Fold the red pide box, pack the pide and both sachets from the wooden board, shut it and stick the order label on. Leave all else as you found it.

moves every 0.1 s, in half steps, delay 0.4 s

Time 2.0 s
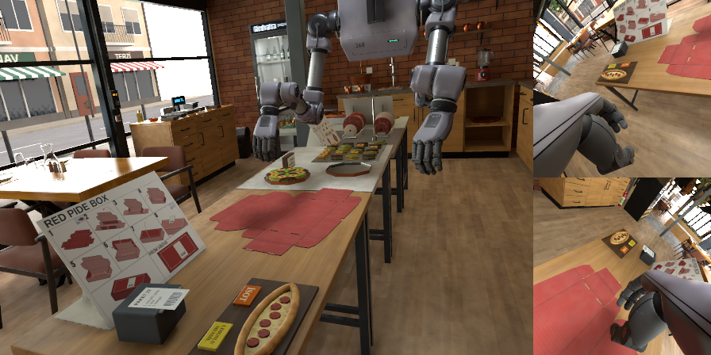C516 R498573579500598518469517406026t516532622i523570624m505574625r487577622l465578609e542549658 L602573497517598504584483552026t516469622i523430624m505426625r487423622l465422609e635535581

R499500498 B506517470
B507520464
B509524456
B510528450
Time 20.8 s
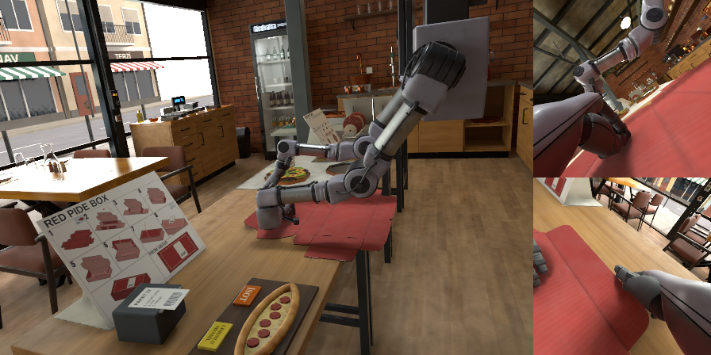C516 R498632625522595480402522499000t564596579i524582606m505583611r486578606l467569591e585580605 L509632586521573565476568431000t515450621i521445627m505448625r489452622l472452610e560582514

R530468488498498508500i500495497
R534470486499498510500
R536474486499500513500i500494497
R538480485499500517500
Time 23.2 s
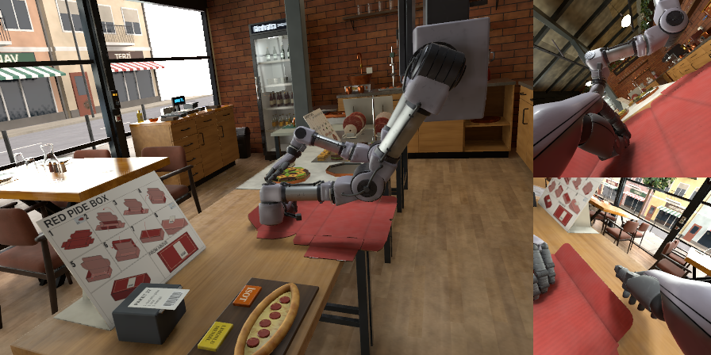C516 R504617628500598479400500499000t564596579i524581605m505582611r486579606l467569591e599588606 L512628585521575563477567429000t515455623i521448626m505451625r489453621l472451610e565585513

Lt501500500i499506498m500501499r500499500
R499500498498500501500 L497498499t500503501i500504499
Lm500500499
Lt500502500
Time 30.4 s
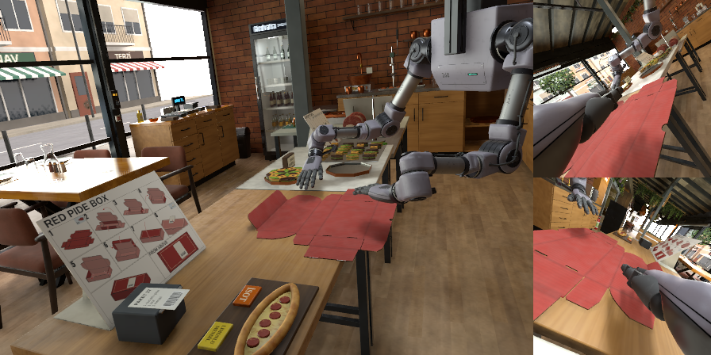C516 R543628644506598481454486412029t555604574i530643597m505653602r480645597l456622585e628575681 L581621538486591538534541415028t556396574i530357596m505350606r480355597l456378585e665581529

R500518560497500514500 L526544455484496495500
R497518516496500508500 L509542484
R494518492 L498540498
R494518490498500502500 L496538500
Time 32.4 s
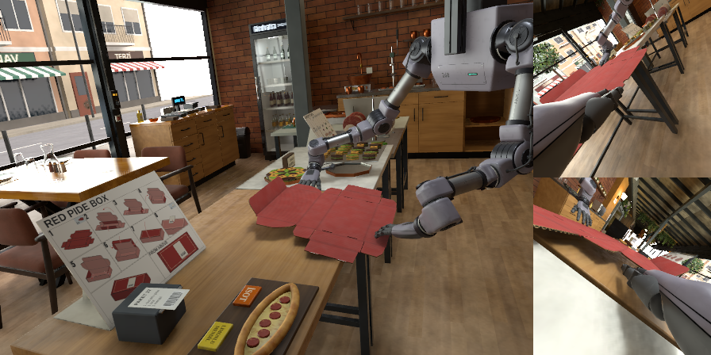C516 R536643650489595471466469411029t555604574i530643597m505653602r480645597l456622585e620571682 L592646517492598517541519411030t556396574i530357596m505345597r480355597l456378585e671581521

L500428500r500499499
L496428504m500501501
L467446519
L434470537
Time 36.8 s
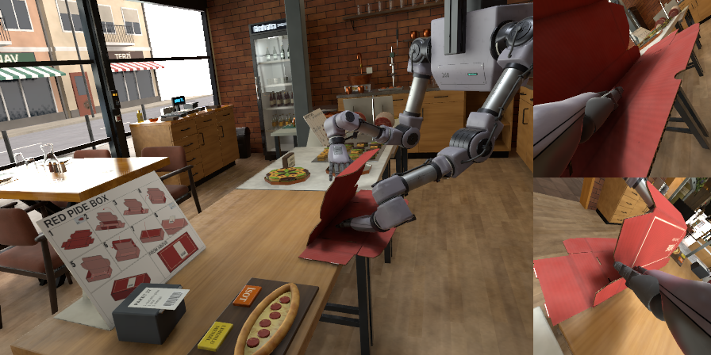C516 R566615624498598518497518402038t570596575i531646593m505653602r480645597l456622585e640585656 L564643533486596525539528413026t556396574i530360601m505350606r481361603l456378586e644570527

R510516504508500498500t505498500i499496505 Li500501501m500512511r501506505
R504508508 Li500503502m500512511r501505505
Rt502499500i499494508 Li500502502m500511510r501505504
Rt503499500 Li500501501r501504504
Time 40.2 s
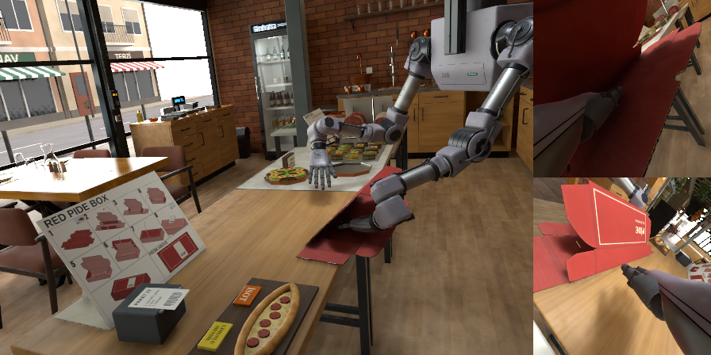C516 R548619632501600507488507401029t555604574i530643597m505653602r480645597l456622585e626579666 L564644533487597523540526412030t556396574i530356597m505346601r480356598l456378586e643570529

R527508589496514502500 L499486524i500501501r500498498
R537490583498516500500 L499478518i500497498m500513511r500497497
R545468578498516500500 L500472512i500497497m500507506
R553448570498516500500 L502468506m500503502
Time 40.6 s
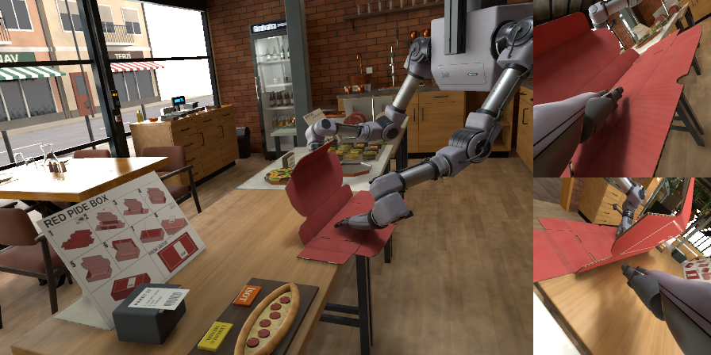C516 R547622641501600504484504401029t555604574i530643597m505653602r480645597l456622585e626577673 L563642535489597521540524412026t556396574i530360600m505350605r480358601l456378586e644571530

R554442558498514500500 L502466502i500499499m500494494
R537458535500510500500 L500476500m500488489
R514484513 L500492500m500488489
Lm500492492
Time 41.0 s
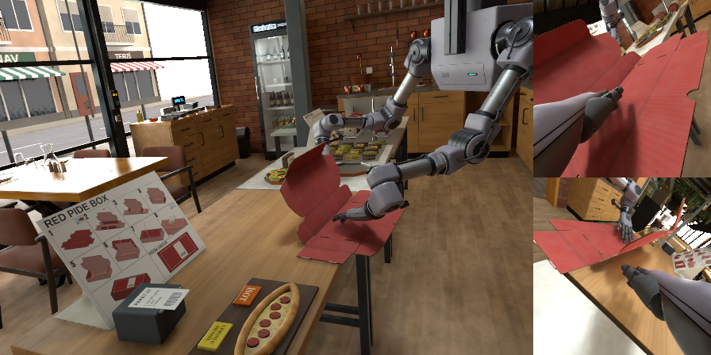C516 R554618657500600502473502404029t555604574i530643597m505653602r480645597l456622585e635570696 L563637538491598518541520411022t556396574i530358598m505361616r480355598l456378586e645572534

hold
hold
hold
hold
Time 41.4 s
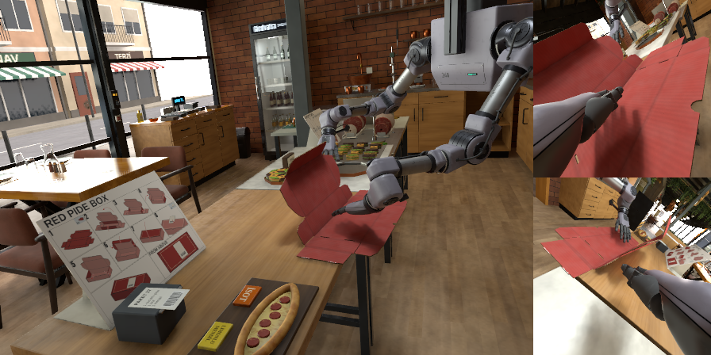C516 R560611663500600502468502405029t555604574i530643597m505653602r480645597l456622585e641554715 L563633538492598517541519411029t556396574i530357597m505349605r480355598l456378586e647573536

R502502500 L498500500
R502502502
hold
hold
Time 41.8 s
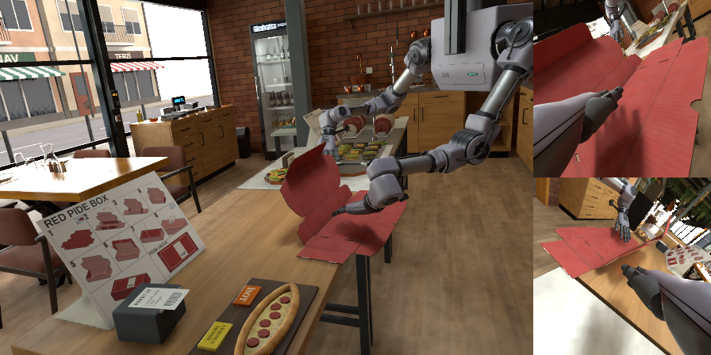C516 R560611663500600502468502405029t555604574i530643597m505653602r480645597l456622585e641554715 L563633538492598517541519411029t556396574i530357597m505347602r480355598l456378586e646573536

hold
L507512472500508500500
L512524448500516500500
L510534450
L503540478500506500500
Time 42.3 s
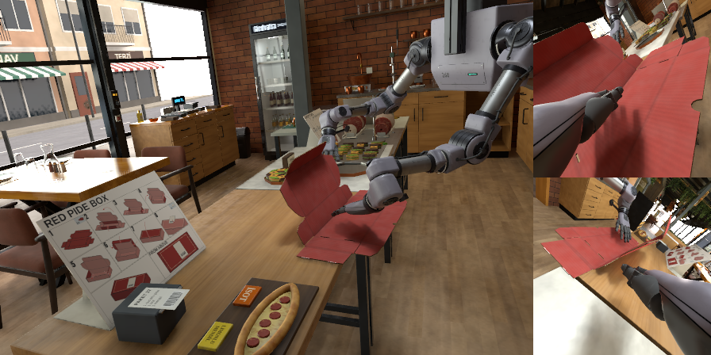C516 R560611664500600502468502405029t555604574i530643597m505653602r480645597l456622585e641554715 L563633538492598517541519411029t556396574i530357597m505347602r480355598l456378586e646573536

L502544502
L500538502500500500500
L500532498
L502532498m500502503
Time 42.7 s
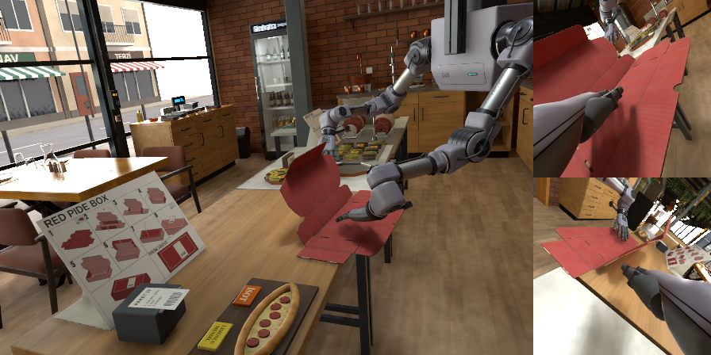C516 R560611663500600502468502405029t555604574i530643597m505653602r480645597l456622585e641554715 L565637530493598517534519408029t556396574i530357597m505347602r480355598l456378586e643570529

L504526500m500503504
L504520504i500504505m500507509
L502518512492490494500m500507509r501505506l500500499
L497516520490484494500m500508510r501506506
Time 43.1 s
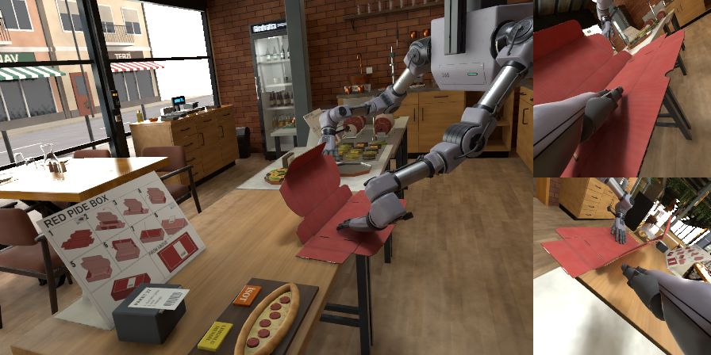C516 R560611663500600502468502405029t555604574i530643597m505653602r480645597l456622585e641554715 L564644531492598520533521408033t556396574i531354594m505343597r480353595l456378586e638565527

L497516526490480494500i499506507m500509511r501506507
L497516526490482492500i499506507m500510512
L501516516490486492500i499507508m500511513r501507508l500500501
Lm500510511r501506506
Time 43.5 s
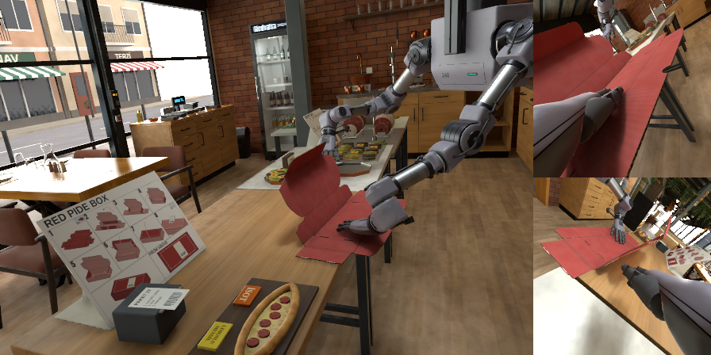C516 R560612663500600502468502405029t555604574i530643597m505653602r480645597l456622585e641554715 L564645531490597522534524409035t556396574i531353592m505341595r479351593l456378585e637564526

Lm500510512r501506507
Li499506507m500511512
R506502500 Li499506507r501506507
R532514491500504500500 Li499506508m500512513
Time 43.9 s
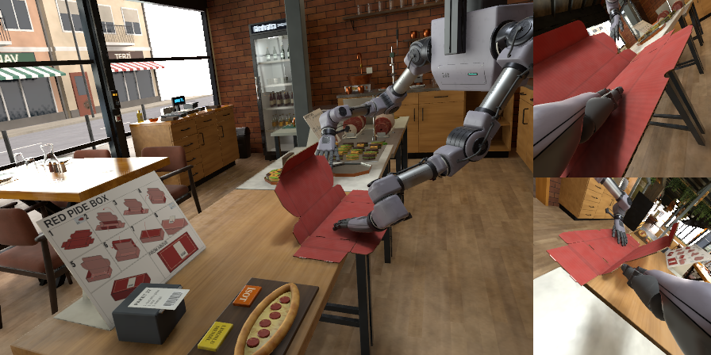C516 R560612663500600502468502405029t555604574i530643597m505653602r480645597l456622585e641554715 L562645535488597521543524413033t556396574i531354593m505342596r480353594l456378585e642569530

R563526480500510500500 Li499507508m500512513r501507507
R583534473500512500500 Li499508509m500512513r501507507
R585534471500512500500 Li499507508m500513514r501507508
R583534471500512500500 Li499508508m500514514r501507508
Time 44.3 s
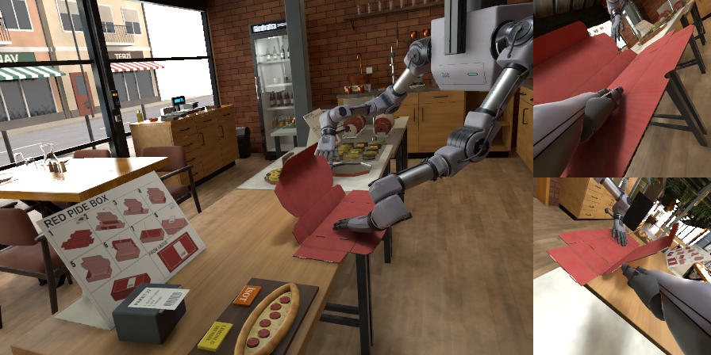C516 R561612663500600502468502405029t555604574i530643597m505653602r480645597l456622585e641554715 L562645535488597522543525413032t556396574i531355594m505343598r480354595l456378586e643570530

R585534471498512500500 Li499508508m500514515
R583534473498512500500 Li499508508m500514515
R583536475500512500500 Lm500515515
R567544475500508500500 Li499507508
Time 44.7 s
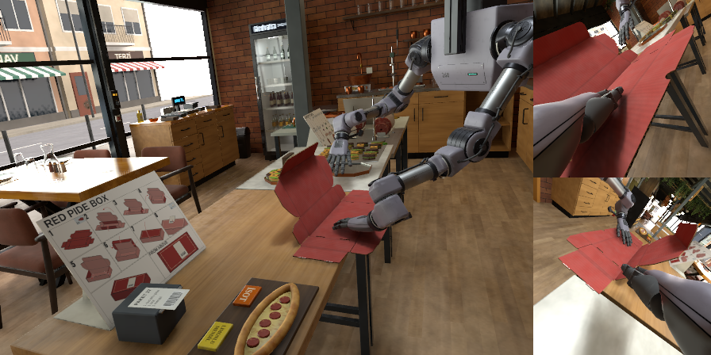C516 R575618658500600502461502408029t555604574i530643597m505653602r480645597l456622585e653554717 L562644535487597522543526414031t556396574i530356596m505345599r480355596l456378586e643570530

R547550480500506498500
R525554485
R510550492 Lr501505506
R498542500500498500500 Li499507507
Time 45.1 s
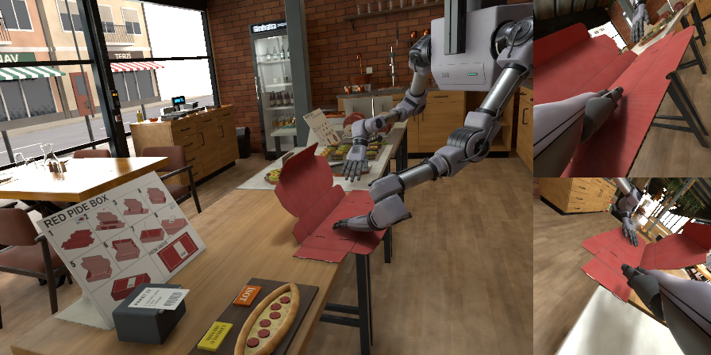C516 R592625652500600501452501412029t555604574i530643597m505653602r480645597l456622585e672560711 L562644535487597523543526414030t556396574i530357597m505345601r480356598l456378586e643570530

R492530506500496500500 L508524500m500515514
R484518511502494500500 Lr501505505
R475510515504494498500i500499501 Lm500514513r501506506
R469508519506494496500i500499502m500496505 Lm500515514r501504505
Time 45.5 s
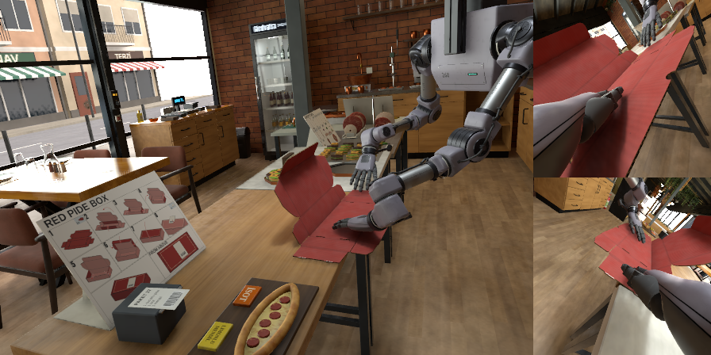C516 R599636649501600501450502413029t555604574i530643597m505653602r480645597l456622585e682568699 L562644535487597523543526414030t556396574i530357597m505346601r480356598l456378586e643570530

R469506521506494496500r500498502 Lr501505505
R469506521506494496500m500495506r500498503 Lr501504504
R471506519506494494500m500494507r500497503 Lm500516515r501507507
R477506515i500497504m500494508 Lr501505505
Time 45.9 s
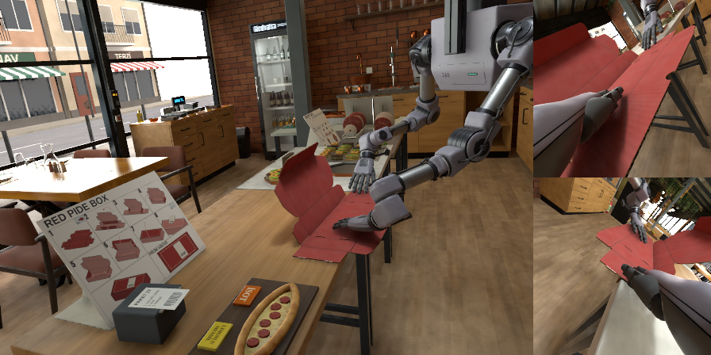C516 R596639650499600499454499411032t555604574i530644595m505658596r480646596l456622585e678569699 L562644535487597523543526414030t556396574i530357597m505346601r480356598l456378586e643570530

R488502512506500496500m500493509
R496490512i500496504r500499501 Lm500517515
R497476514i499495505m500491511
R487456522m500490511r500501500 Lr501504504
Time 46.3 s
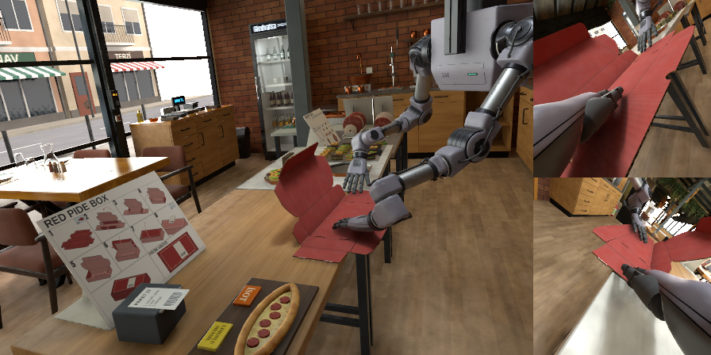C516 R589639653499600499460499408033t555604574i531645595m505658596r480645597l456622585e671569702 L562644535487597523543526414030t556396574i530357597m505346601r480356598l456378586e643570530

R471444527i500502498r500501499 Lm500517516
R447440534500498498500m500502498r500501499 Lm500518516
R431448533496496500500m500506494
R411464527494490502500i500501499
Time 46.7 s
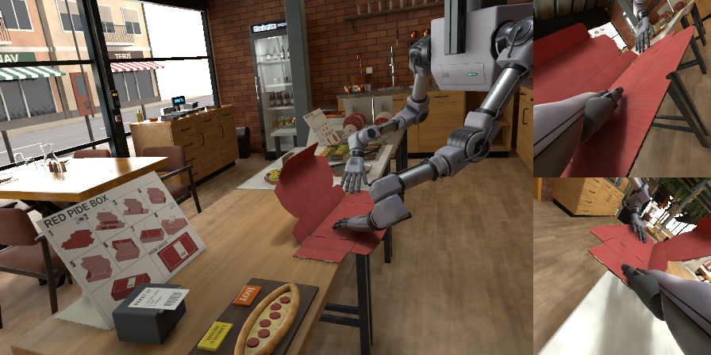C516 R587636654499600501461500408028t555604574i530641599m505653602r480643599l456622585e668567704 L562644536487597523543526414030t556396574i530357597m505346601r480356598l456378586e643570530

R401482516492486502500 Lm500518517
R396492508490484504500m500501499 Li499506506
R394494508488482504500
R394496508488482504500
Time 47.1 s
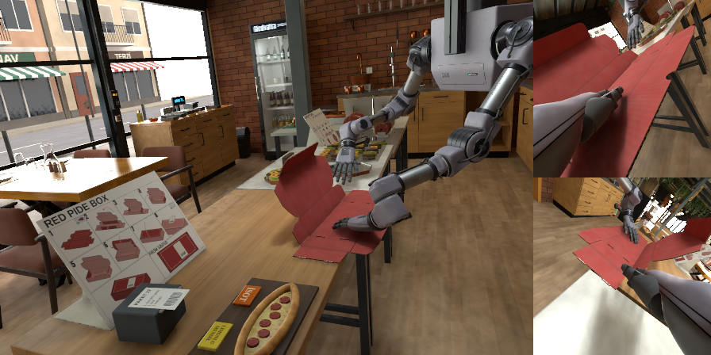C516 R578625660500600501462501408028t555604574i530643598m505651605r480645598l456622585e657557715 L562644536487597523543526414030t556396574i530357597m505346601r480356598l456378586e643570530

R398494504490484504500m500500499
R436496502494490504500 Lm500519517
hold
hold
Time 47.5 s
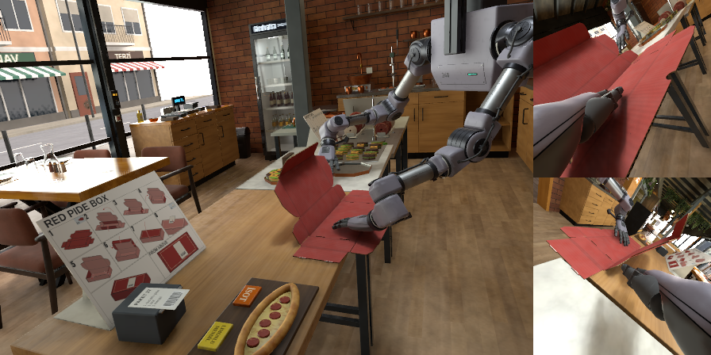C516 R557622663499600493472493404029t555604574i530643597m505654602r480645597l456622585e639562707 L562644535487597522543526414030t556396574i530357597m505346601r480356598l456378586e643570530

hold
Rm500500501
hold
Li499505506m500520517
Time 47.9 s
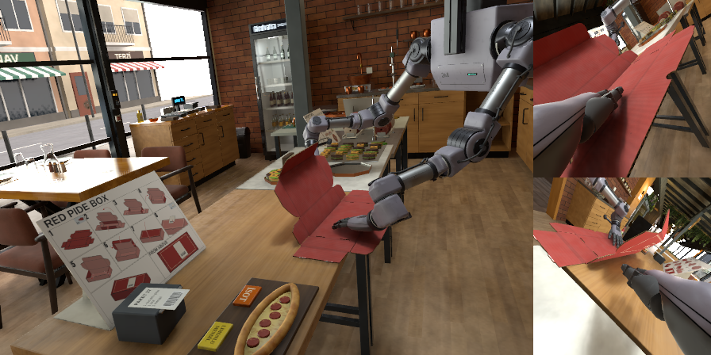C516 R542621663497599487480487403029t555604574i530643597m505653602r480645597l456622585e625565696 L562644535487597522543526413030t556396574i530357597m505346601r480356598l456378586e643570530

hold
Rm500500499
Lm500520518
Rm500500499
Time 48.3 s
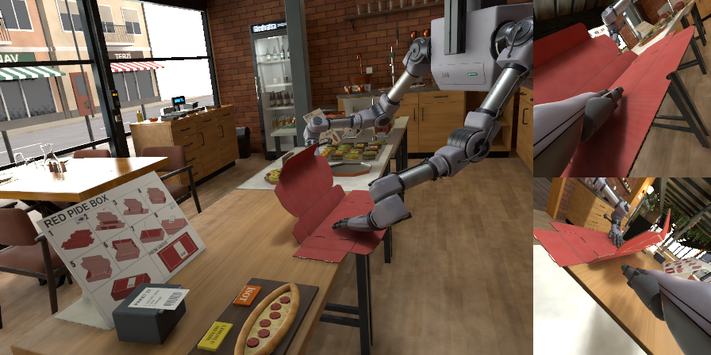C516 R542622663497599488480487403030t555604574i530643597m505654602r480645597l456622585e625565697 L562644536487597523543526414030t556396574i530357597m505346601r480356598l456378586e643570530

Li499505505
R505500480
R506500444498500500500
R507502416496500500500
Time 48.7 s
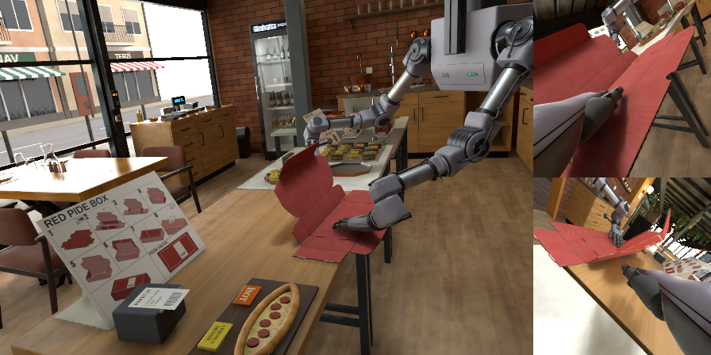C516 R542622663497599488480487403029t555604574i530643597m505653602r480645597l456622585e625565697 L562644535487596523543526414030t556396574i530357597m505346601r480356598l456378586e643570530

R504500406494500500500
R491498412496496500500 Lm500521518
R473498415498492500500
R459496416500488500500 Lr500503504
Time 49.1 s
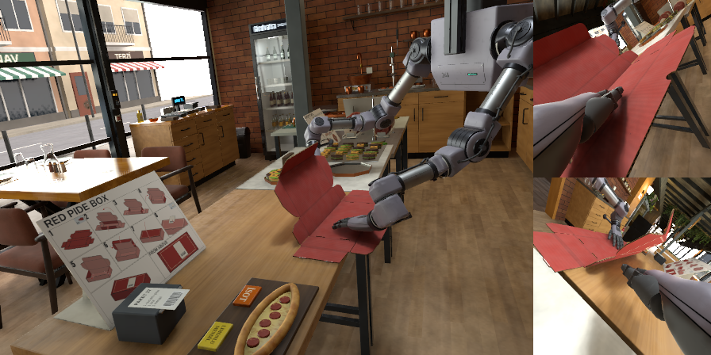C516 R543622655497599487480487403029t555604574i530643597m505653601r480645597l456622585e626567694 L562644536487596523543526414030t556396574i530357597m505346601r480356598l456378586e643570530

R457494418500488500500
R457494418500488500500
R459492420500488502500 Lm500521519
R479484431498488502500 Li499504505r500502503
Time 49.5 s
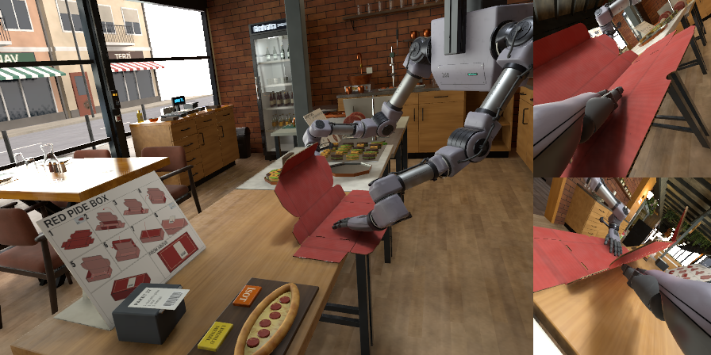C516 R540621637498599484484484403029t555604574i530643597m505653601r480645597l456622585e623573680 L562644536487596523543526414030t556396574i530357597m505346601r480356598l456378586e643570530

R512472452494492502500
R539466466494494500500 Lm500521518r500502502
R555466472 Li499504504m500522519
R559472470502498500500
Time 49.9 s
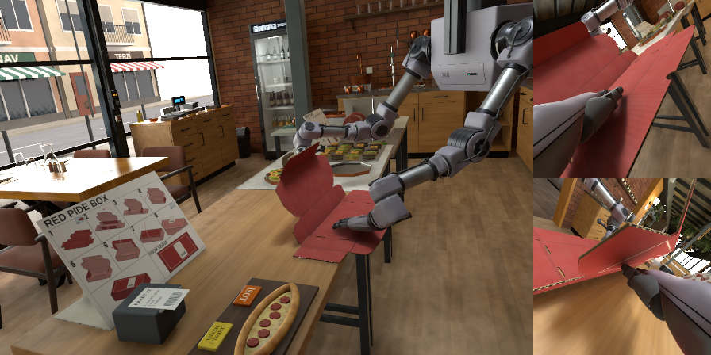C516 R531620620499599484492484402029t555604574i530643597m505653601r480645597l456622585e611572661 L562644535487597523543526414030t556396574i530357597m505346601r480356598l456378586e643570530

R563480468508498500500t501499501 Lr500501502
R563490468514498499500 Li499504505r500502502
R561496470520498497500 Lr500502502
R555504474526500497500 Lm500522519r500501501
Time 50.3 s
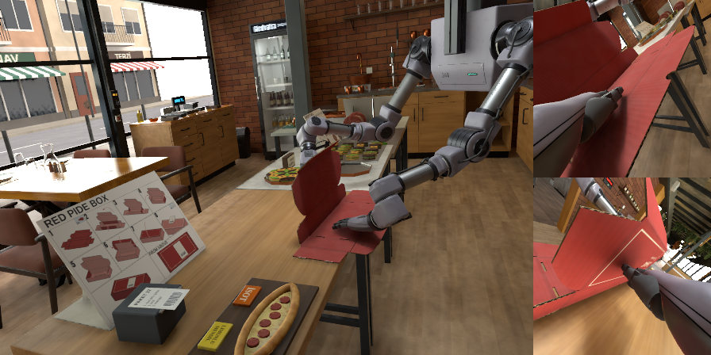C516 R539613613499598481496481402029t555604574i530643597m505653601r480645597l456622585e615575658 L562644535487596523543526414030t556396574i530357597m505346601r480355598l456378586e643570530

R549512476532500499500i500501499 Li499503504m500523519r500502502
R539520479538500497500t500500499
R527524485538500497500i500501499 Li499504504
R521526487536498497500i500499501
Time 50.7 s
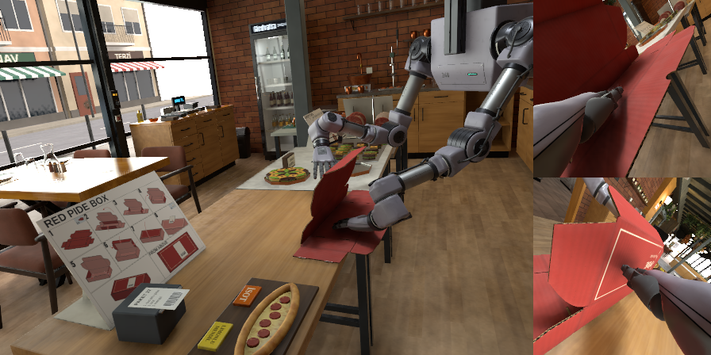C516 R551611607499600492497492400030t555604575i530643597m505653601r480645597l456622585e625580651 L562644535487596523543526414030t556396574i530357597m505346601r480355598l456378586e643570530

R518530491528498499500 Lm500523519
R514526493518498499500i500498501
R510518498t500501500i500498502 Li499505504
R506510500506498500500i499496504 Lm500523519
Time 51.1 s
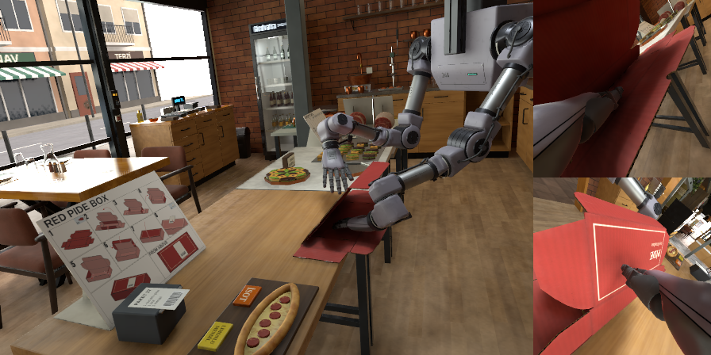C516 R558614604501599517496517401031t555604574i531646594m505653601r480645597l456622585e632581633 L562644535487597523543526414030t556396574i530357597m505346601r480356598l456378586e643570530

Ri500497504
Ri499496505 Li499503504m500523519
R504510500t501500500 Li500502503
Ri499495506 Li499503504
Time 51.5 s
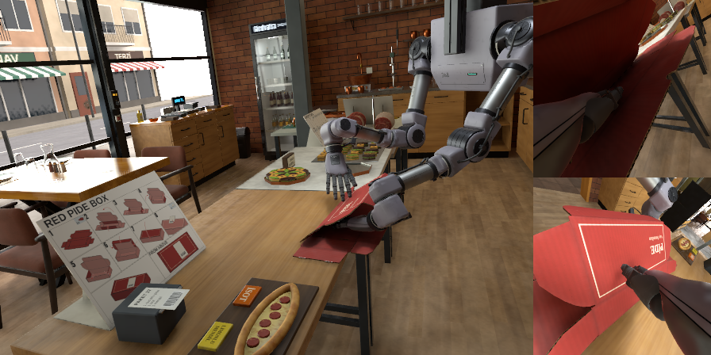C516 R560617603501597525497525403031t556604574i531647592m505653601r480645597l456622585e634580625 L562644536487596523543526414030t556396574i530357597m505346601r480356598l456378586e643570530

R508514502504500500500 Li499505505m500524520r500501502
R512522504502500500500t498500500i499494507
R516532507502500500500t499500500
R518536509502500500500i499493508 Li499504505r501504504
R522538509502500500500i499492510 Lr501505505
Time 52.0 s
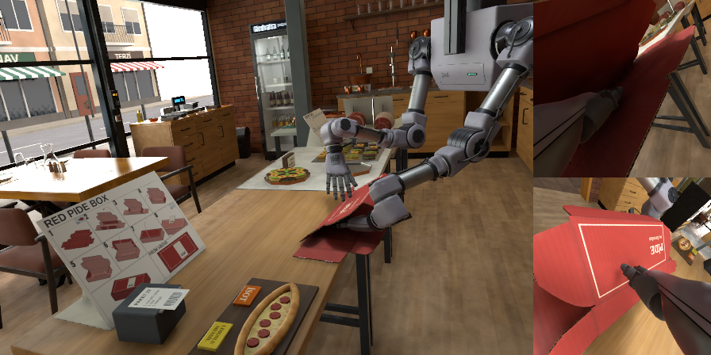C516 R560617603501597525497525403031t557604574i531646592m505653601r480645597l456622585e634580625 L562644536486596523543527414030t556396574i530357597m505346601r480356598l456378586e643570530

R524540509504500498500i499490512m500499502 Lr501504504
R524540509506500498500i499489514m500499502 Lr500501500
R522536509i498487515
R518530509i498486517 Lr500500499
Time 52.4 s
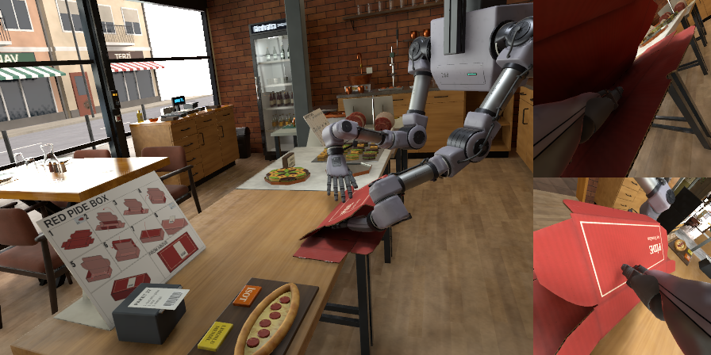C516 R561620603501598520494520402032t555604574i531649589m505654601r480645597l456622585e636581628 L562644536486596524543527414029t556396574i530357597m505347602r480356599l456378586e643570530

Ri498485518 Lr500501501
Ri498484519 Lm500523520r500500501
Ri498483520m500496504 Lr500500501
Ri498482520m500496505 L510524498484496487500i499504504r500501501
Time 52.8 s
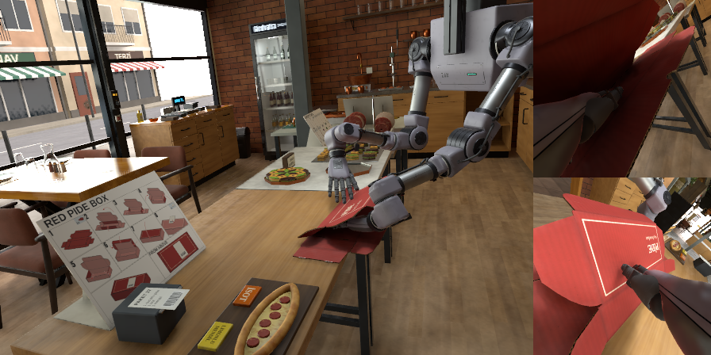C516 R562623603501599515491515402034t555604574i531650587m505656599r480645597l456622585e639583632 L562644536486596524543527414029t556396574i530357598m505347602r480356598l456378586e643570529

Ri498481521m500495505 Li499504504m500523520r500501501
R516526509i497480522m500495506
Ri497479522
Ri497476523
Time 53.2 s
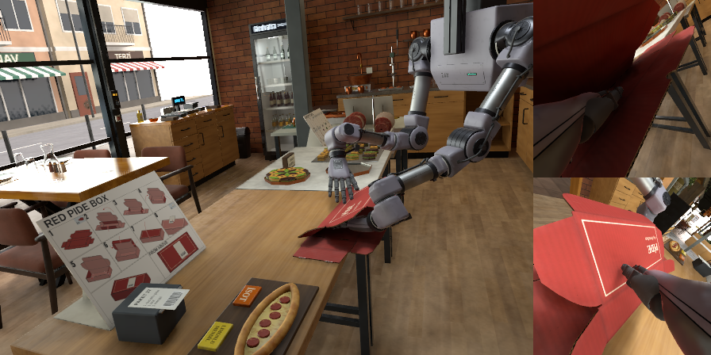C516 R562623603501599514491514401033t555604574i531649588m505655600r480645597l456622585e640583632 L562644536486596524543527414030t556396574i530357597m505346602r480355598l456378586e643570530

Ri497474524 Li499504505m500524520
Ri497474524
Ri497473524
Ri497472524m500497503 Lm500523519
Ri497471524
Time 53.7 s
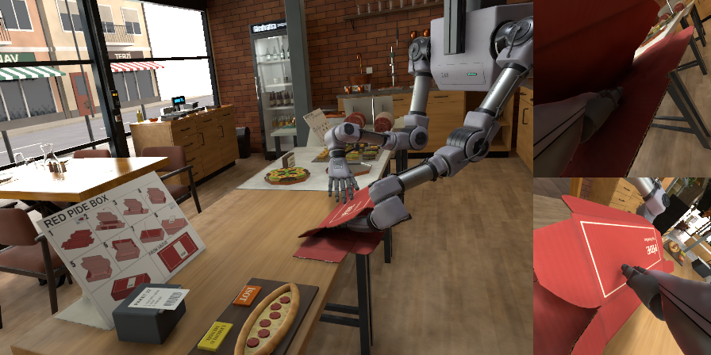C516 R562623603501599513491513401031t555604574i531648592m505653602r480645597l456622585e640583632 L562644535486596524542527414030t556396574i530357597m505346601r480355597l456378586e643570529

hold
Li499504504m500524519
Ri497471524
Rm500499501
Lm500524520
hold
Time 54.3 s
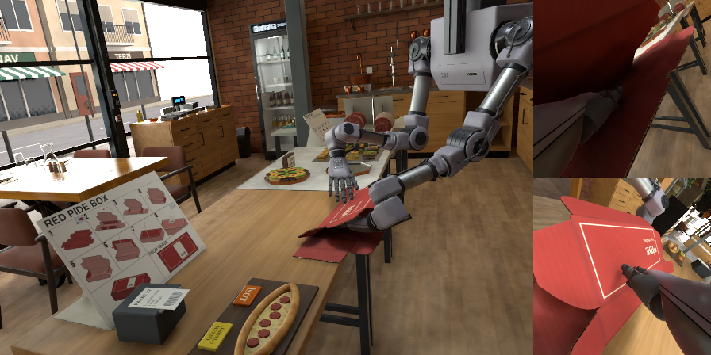C516 R562623602501599513491513401030t555604574i531646593m505652604r480645597l456622585e640583632 L562644535486596524542527414030t556396574i530357597m505346601r480355597l456378586e643570529

Rm500500501
Rm500501500
Li499504505
R509522518m500501499
R493508526m500500499
R477496533518494499500m500502497
R465486535i497475517m500501498 L510522500i499504504m500525521
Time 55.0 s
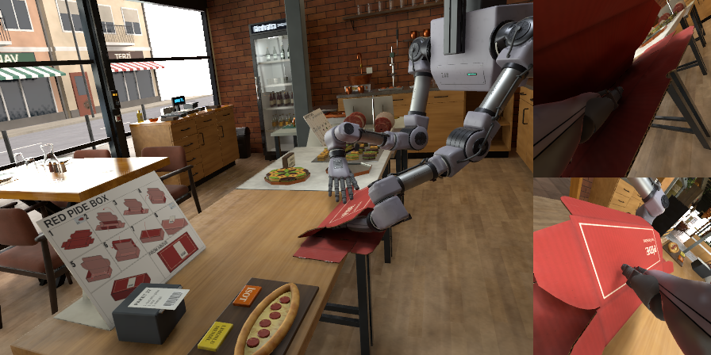C516 R562623602501599513491513401030t555604574i531646594m505653604r480645597l456622585e640583632 L562644535486596524542527414030t556396574i530357597m505346601r480355597l456378586e643570529

R459484532508496500500i498484509m500500499
R451486534500498500500i500496502
R453492536494498502500i500504498
R455500534490498502500t499500500i502517489
